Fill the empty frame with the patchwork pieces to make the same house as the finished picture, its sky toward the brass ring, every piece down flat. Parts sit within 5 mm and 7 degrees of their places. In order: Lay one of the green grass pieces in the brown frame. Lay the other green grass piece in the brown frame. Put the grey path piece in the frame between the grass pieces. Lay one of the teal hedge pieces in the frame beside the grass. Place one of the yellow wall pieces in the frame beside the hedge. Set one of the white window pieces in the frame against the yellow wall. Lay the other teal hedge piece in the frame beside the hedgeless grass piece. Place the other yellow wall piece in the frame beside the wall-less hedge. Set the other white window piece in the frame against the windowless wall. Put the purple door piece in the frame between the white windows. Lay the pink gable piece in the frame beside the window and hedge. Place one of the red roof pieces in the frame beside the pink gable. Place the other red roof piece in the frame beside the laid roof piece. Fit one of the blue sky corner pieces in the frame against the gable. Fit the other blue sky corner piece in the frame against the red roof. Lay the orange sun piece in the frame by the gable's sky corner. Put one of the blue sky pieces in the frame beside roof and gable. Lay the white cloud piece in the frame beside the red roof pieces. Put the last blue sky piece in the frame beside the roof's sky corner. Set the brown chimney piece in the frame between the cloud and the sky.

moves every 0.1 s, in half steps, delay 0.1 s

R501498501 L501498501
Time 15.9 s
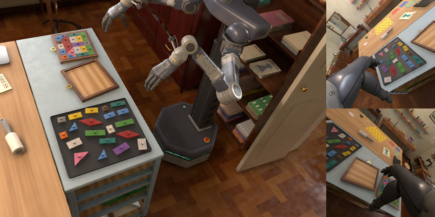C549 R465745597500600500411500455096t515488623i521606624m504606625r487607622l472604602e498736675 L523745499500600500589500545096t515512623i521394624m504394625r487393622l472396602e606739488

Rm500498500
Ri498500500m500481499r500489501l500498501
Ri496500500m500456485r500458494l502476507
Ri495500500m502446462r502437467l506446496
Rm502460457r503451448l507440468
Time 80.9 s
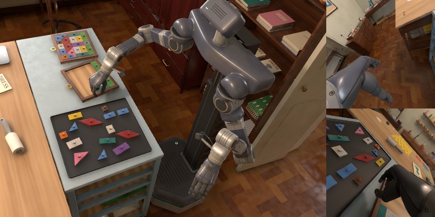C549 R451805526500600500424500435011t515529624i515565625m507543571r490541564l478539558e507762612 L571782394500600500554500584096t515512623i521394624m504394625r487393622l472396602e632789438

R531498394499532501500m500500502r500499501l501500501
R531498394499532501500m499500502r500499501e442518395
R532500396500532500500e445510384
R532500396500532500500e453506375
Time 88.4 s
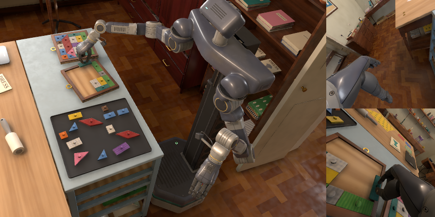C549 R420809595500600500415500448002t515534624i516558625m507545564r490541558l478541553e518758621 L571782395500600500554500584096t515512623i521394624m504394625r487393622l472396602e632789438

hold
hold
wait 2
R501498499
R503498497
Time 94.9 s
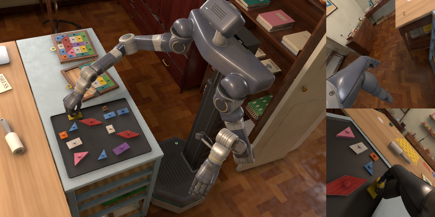C549 R422817500500600500430500429002t515534625i516560626m506543574r490540566l479539559e485759583 L571782394500600500554500584096t515512623i521394624m504394625r487393622l472396602e632789438

Rt501509497i501491497m500500497r500500497l500500498
Rt501508497
R501494501m500500497r500500497l501500497
R503484503m500500497r500500497
R503468509499504501500m500500497r500500497l501500498
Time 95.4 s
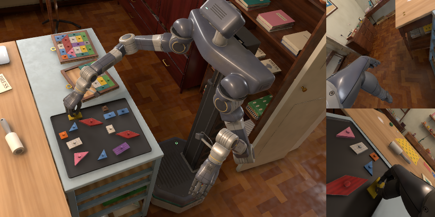C549 R422817500500600500430500429001t515534625i516559626m506544571r490540563l479539557e485759583 L571782394500600500554500584096t515512623i521394624m504394625r487393622l472396602e632789438

R504456518499508501500m500500497r500500497l500500498
R505454540500516500500
R507458558500524500500m500500497r500501498l500501498
R508472571500532500500e519490551
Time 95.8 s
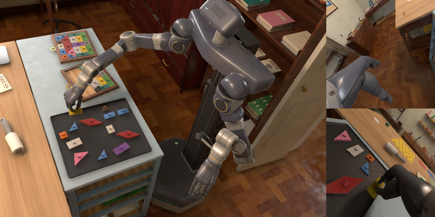C549 R423809504500600500425500433002t515534625i516559626m506544568r490540560l479539554e486756588 L571782394500600500554500584096t515512623i521394624m504394625r487393622l472396602e632789438

R511484576500534500500e524494550
R511494579501534499500m500501498r499501499l500501499
R509498578501534499500
R509500578500536500500
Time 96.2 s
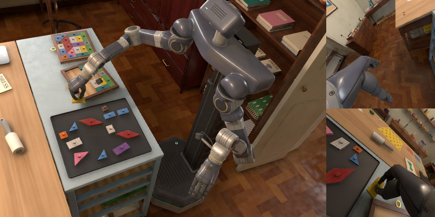C549 R425805520500600500411500454002t515534625i516559626m506544566r490541558l479541553e491756599 L571782394500600500554500584096t515512623i521394624m504394625r487393622l472396602e632789438

R509500578500536500500
R511500579500534500500e531504534
R512498578500534500500
R509498578501534499500
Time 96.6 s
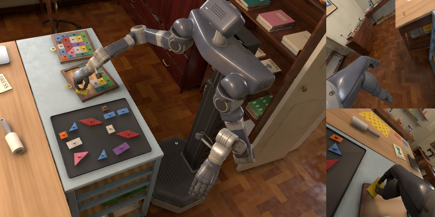C549 R426805538500600499402500479002t515534625i516559626m506545565r490541558l478541552e499758607 L571782394500600500554500584096t515512623i521394624m504394625r487393622l472396602e632789438

R509498578501534499500
R509500578500534500500
R509500578500534500500e531502523
R511498579501536499500e527498521
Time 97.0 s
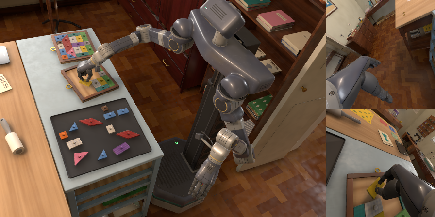C549 R428805555500600500400500505002t515534625i516559626m506545565r490541558l478541552e507761613 L571782394500600500554500584096t515512623i521394624m504394625r487393622l472396602e632789438

R511498579501536499500e527502519
R511500576500534500500e528506514
R509500575500534500500e527506513
R509502569501532501500e521504510
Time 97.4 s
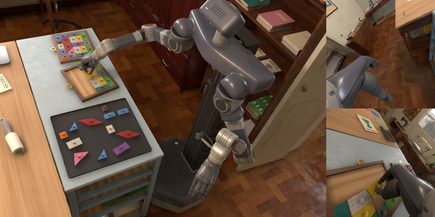C549 R430805572500600500405500531002t515534625i516559626m506545565r490541558l478541552e514761617 L571782394500600500554500584096t515512623i521394624m504394625r487393622l472396602e632789438

R508506562501528501500e517504509
R507510550501522499500
R505512537501516499500
R504512521500510500500
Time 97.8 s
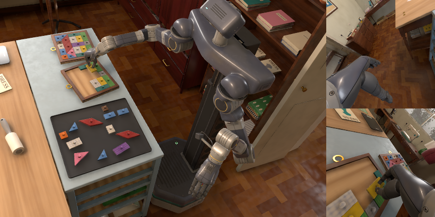C549 R432807585500600500414500551002t515534625i516559626m506545565r490541558l478541552e518762619 L571782394500600500554500584096t515512623i521394624m504394625r487393622l472396602e632789438

R503512509
R503506503
hold
hold
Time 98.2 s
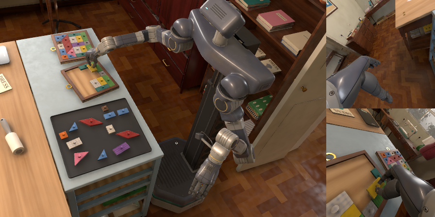C549 R432809588500600500416500555002t515534625i516559626m506545565r490541558l478541552e519764619 L571782394500600500554500584096t515512623i521394624m504394625r487393622l472396602e632789438

hold
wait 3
R503508500
R503518500500502500500
R501520501
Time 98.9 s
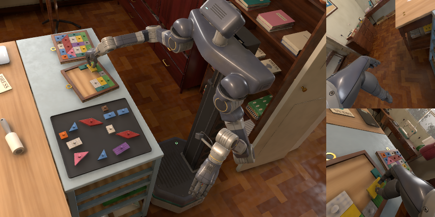C549 R432810588500600500416500554002t515534625i516559626m506545565r490541558l478541552e519764619 L571782394500600500554500584096t515512623i521394624m504394625r487393622l472396602e632789438

R503518500
R503514500
R501510501
R503506506
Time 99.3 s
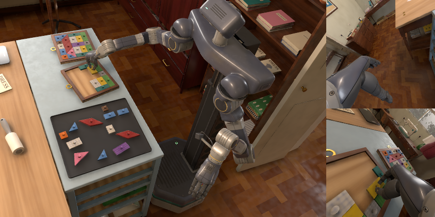C549 R432814588500600500417500555002t515534625i516559626m506545565r490541558l478541552e520766618 L571782394500600500554500584096t515512623i521394624m504394625r487393622l472396602e632789438

R504502510
R503500509
R503500503
hold
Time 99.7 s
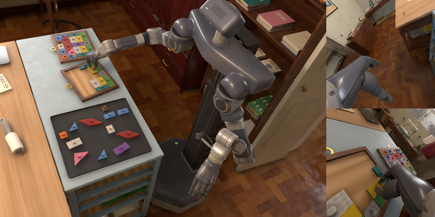C549 R432815590500600500417500555002t515534625i516558626m506545565r490541558l478541552e521767618 L571782394500600500554500584096t515512623i521394624m504394625r487393622l472396602e632789438

R501500501t502506498i501495498m500499501r500501500
R501500501t501505499i500496499m500499502r500500501l500499501
Rr500500502l500499502
Rt501507499m500500502
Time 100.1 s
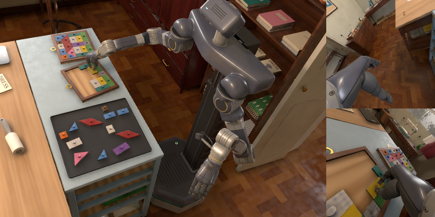C549 R432815590500600500417500555003t516533625i516558626m506544566r490542558l478541553e521767618 L571782394500600500554500584096t515512623i521394624m504394625r487393622l472396602e632789438

Rt501507498
Rt500503499i500498499
R501498501t500499500i500499500m500500499r500500499l500500499
Rt500498500i500501500
Rt500497500i500503500
R503494500t500496500i499504500
R501486499t500495500i499506500m500500502r500500502l501500502e496488504
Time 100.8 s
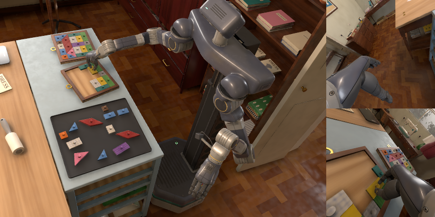C549 R432815590500600500417500555006t516531625i516560626m506544566r490541559l478540553e521767618 L571782394500600500554500584096t515512623i521394624m504394625r487393622l472396602e632789438

R502476490500498500500t500498500r500499504l500500503
R502466479500492500500m500500502r500499505l500500503
R500464458500484500500m500500502r500499504
R501468432500478500500m500500502r500500502l501500502
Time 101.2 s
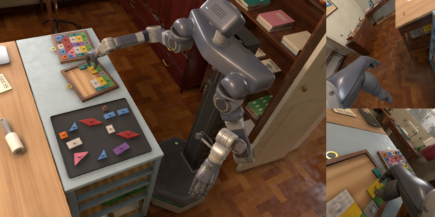C549 R432810587500600500415500552012t516528625i515565626m507544569r490540563l478540556e520764619 L571782394500600500554500584096t515512623i521394624m504394625r487393622l472396602e631789439

R501476412500472500500t499501499m500500502r500500502e465488487
R498486401500466500500m500500502e461488483
R498492395500464500500m500500502l500500501e458494477
R501496393499464501500m500500502l500499501e458496471
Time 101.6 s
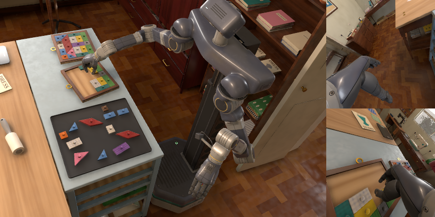C549 R431806567500600500405500531011t515529624i515566626m507544571r490540566l478540558e513762616 L571782394500600500554500584096t515512623i521394624m504394625r487393622l472396602e631789438

R501498393499464501500m500500502e456496467
R500498394500464500500e455494463
R500500394500464500500m499500502l501500501e454494459
R498498392499464501500e455494454
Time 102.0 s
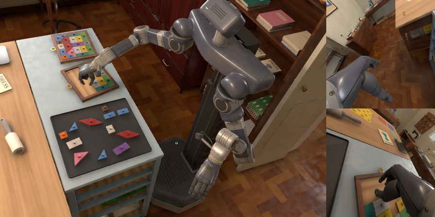C549 R431805543500600501400500504011t515529624i515566626m507544573r490540566l478539559e503761609 L571782394500600500554500584096t515512623i521394624m504394625r487393622l472396602e632789438

R500498394499464501500m500500501e455492451
R498498395500464500500i500499499e457490447
R500498394500464500500e458490443
R500498394499464501500e461490440
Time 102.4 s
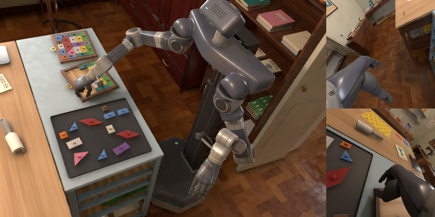C549 R430805520500600501403500477010t515529624i515565625m506544574r490540566l479539560e492759598 L571782394500600500554500584096t515512623i521394624m504394625r487393622l472396602e632789438

R500500394499464501500e464490437
R500498394499464501500e467488432
R500498394499464501500e470484429
R500498397500464500500
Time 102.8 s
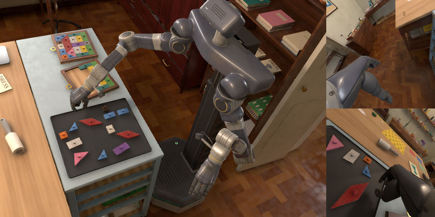C549 R430805496500600500413500451010t515529624i515565625m507544575r490540566l479539560e484756584 L571782394500600500554500584096t515512623i521394624m504394625r487393622l472396602e632789438

R500498397500464500500
R500500394497464500500
R500504400497466500500
R499510411499470501500
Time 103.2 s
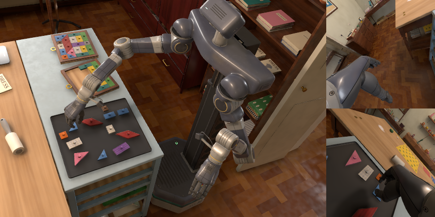C549 R429806472501600500429501429010t515529624i515565625m507544575r490540566l479539560e479753566 L571782394500600500554500584096t515512623i521394624m504394625r487393622l472396602e632789438

R499516431499476501500
R500522452499482501500e505498445
R500522475499490501500
R499516490499496501500
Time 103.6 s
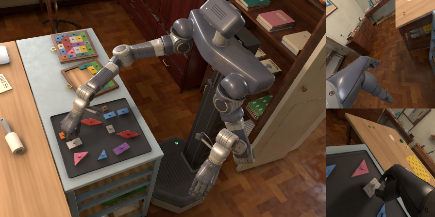C549 R429810458500600500442500418010t515529624i515565625m507544575r490540566l479539560e480753550 L571782394500600500554500584096t515512623i521394624m504394625r487393622l472396602e632789438

R500510500
hold
R503500503500500500500
R501498501
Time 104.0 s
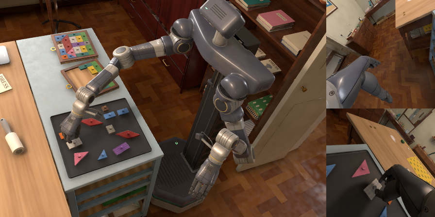C549 R429812457500600500443500418010t515529624i515565625m507544575r490540566l479539560e480753548 L571782394500600500554500584096t515512623i521394624m504394625r487393622l472396602e632789438

R501498501
hold
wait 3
R501498504
hold
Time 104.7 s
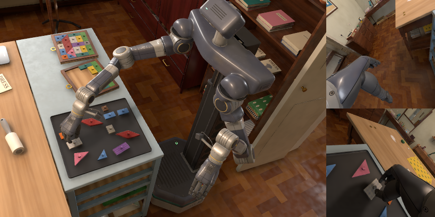C549 R429812457500600500443500418010t515529624i515565625m507544575r490540566l479539560e480753548 L571782394500600500554500584096t515512623i521394624m504394625r487393622l472396602e632789438

hold
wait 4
R501512504
R501524504
R501524501
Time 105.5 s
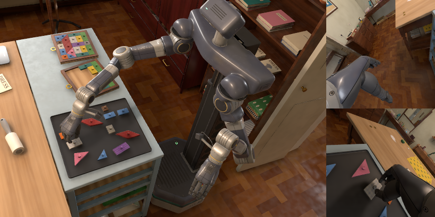C549 R429813458500600500443500418010t515529624i515565625m507544575r490540566l479539560e480754548 L571782394500600500554500584096t515512623i521394624m504394625r487393622l472396602e632789438

R501518501t500503500i500497500
R501510501t500504500
R503506503i500496500
Rt500503500i500496500
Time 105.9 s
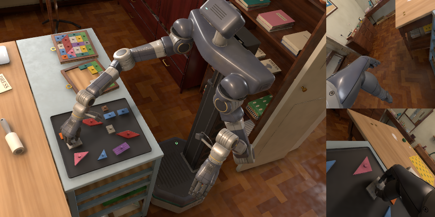C549 R429817457500600500443500418007t515531624i515563625m507544575r490540566l479539560e481756547 L571782394500600500554500584096t515512623i521394624m504394625r487393622l472396602e632789438

Rt500503500
R500500503t500504500i500496500
R500498503t500498500i500495500
R500492503t501503499i501497499m500500499l500500499
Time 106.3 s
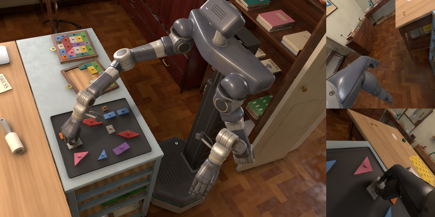C549 R429817457500600500443500418003t515533624i516560626m507544575r490540566l479539560e481756547 L571782394500600500554500584096t515512623i521394624m504394625r487393622l472396602e632789438

R500484506t501507498i501494498m500500497r500500497l500500497
R501468513500504500500t501509498i501496498
R501458524500508500500t501509498i501494498m500500497r500500497l501500497
R501456547500514500500m500500497r500500497
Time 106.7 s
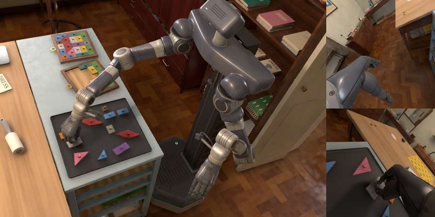C549 R429814458500600500442500418002t515534624i516558625m507544572r490540564l479539557e481755549 L571782394500600500554500584096t515512623i521394624m504394625r487393622l472396602e632789438

R498460569500522500500t500507498m500500497l500501498e491486571
R498470589500530500500m500500497r500500497l500500498e495490581
R498484600500534500500e503500583
R498494603499536499500m500500497r500501498l500501498e511508579
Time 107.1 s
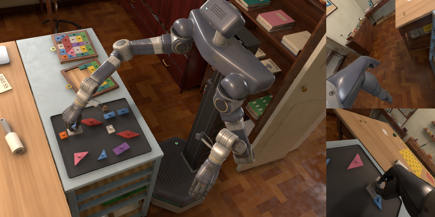C549 R428806472499600500430500429002t515534624i516559625m507544569r490540561l479540555e479752563 L571782394500600500554500584096t515512623i521394624m504394625r487393622l472396602e632789439

R498498603499536499500e516510577
R496500602501536499500e519510568
R496500602501536499500m500500498r500501499e523510564
R499500602501534499500e526510561
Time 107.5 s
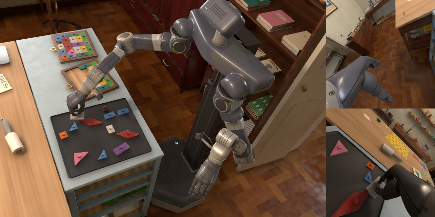C549 R427805495500600500413500451002t515534624i516559625m507544566r490541559l478541553e482755581 L571782394500600500554500584096t515512623i521394624m504394625r487393622l472396602e632789438

R498498603500534500500e528506560
R496498602500536500500
R496500602501536499500
R498500600501534499500
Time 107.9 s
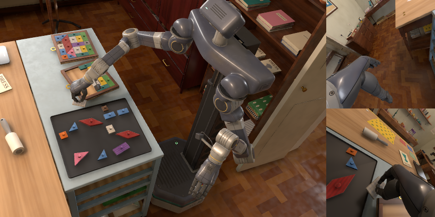C549 R426805517500600499403500476002t515534624i516559625m507544564r490542558l478541553e489757594 L571782394500600500554500584096t515512623i521394624m504394625r487393622l472396602e632789438

R496498602500534500500e534504546
R498498603500536500500e534502543
R498498603503536500500e532502538
R498500600501534499500e534504534
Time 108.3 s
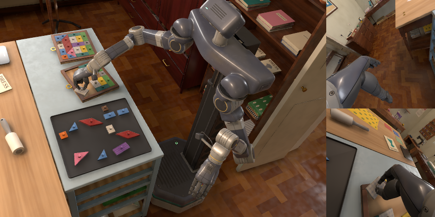C549 R426805539500600499400500502002t515534624i516559625m507544564r490542558l478541553e497759605 L571782394500600500554500584096t515512623i521394624m504394625r487393622l472396602e632789438

R496500602500534500500e534502531
R498500603500536500500e531502529
R499500602501536499500e529504524
R498502592501532501500e525502520
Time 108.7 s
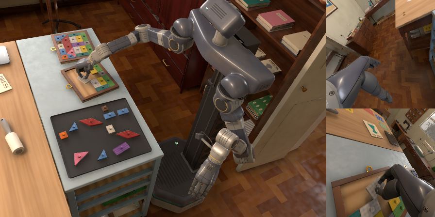C549 R425806562500600499404500529002t515534624i516559625m507544564r490542558l478541553e505759612 L571782394500600500554500584096t515512623i521394624m504394625r487393622l472396602e632789438

R499506579501528501500e521500516
R499510562500522500500
R500512545500516500500
R500512525
